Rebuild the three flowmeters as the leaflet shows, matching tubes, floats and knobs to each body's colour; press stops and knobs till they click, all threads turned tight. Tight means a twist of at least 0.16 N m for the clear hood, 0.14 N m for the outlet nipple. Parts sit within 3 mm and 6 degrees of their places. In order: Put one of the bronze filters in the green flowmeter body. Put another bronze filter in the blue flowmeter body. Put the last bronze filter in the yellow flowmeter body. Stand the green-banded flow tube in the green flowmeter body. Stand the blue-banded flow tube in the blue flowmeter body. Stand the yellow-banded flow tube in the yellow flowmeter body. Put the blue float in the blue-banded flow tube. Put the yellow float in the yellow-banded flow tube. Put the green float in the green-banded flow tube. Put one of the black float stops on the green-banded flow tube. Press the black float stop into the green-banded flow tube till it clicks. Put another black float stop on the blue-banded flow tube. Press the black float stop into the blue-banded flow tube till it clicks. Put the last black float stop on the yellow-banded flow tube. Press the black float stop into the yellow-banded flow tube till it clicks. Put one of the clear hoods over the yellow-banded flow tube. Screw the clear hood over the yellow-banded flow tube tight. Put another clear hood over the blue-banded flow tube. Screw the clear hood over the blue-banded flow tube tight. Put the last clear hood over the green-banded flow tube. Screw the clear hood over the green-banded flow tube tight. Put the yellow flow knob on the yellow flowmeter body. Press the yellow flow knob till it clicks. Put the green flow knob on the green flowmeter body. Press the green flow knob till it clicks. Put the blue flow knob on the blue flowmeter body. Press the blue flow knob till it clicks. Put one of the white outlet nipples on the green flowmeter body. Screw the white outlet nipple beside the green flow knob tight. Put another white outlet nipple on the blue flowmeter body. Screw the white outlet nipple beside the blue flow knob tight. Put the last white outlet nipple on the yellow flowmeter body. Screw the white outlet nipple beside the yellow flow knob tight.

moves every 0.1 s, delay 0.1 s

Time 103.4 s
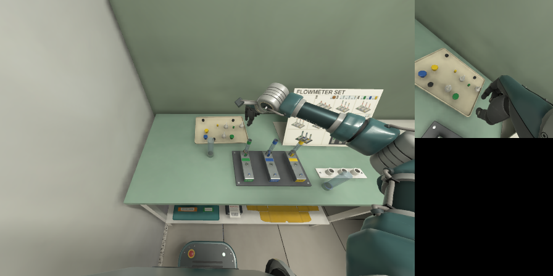C550 R544617373500600499497501600011t515528625i515566626m506544574r490540566l478539560e602563285

R463518535
R463518534501502500500
R464520534
R466521533501502500500
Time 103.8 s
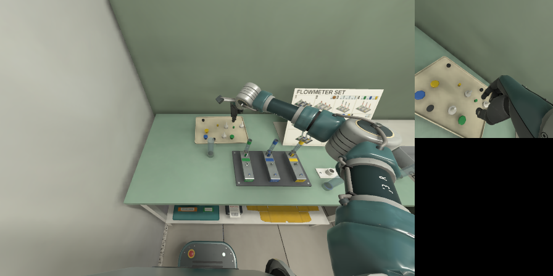C550 R529625388500600499499501600011t515528625i515566626m506544574r490540566l478539560e587568299

R468522530
R472523525
R478524520501501500500
R486523514
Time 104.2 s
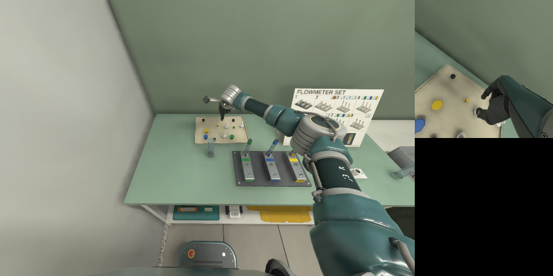C550 R517635400500600499501501600011t515528625i515566626m506544574r490540566l478539560e569572308

R492521507
R497516503
R499511500
R499506499
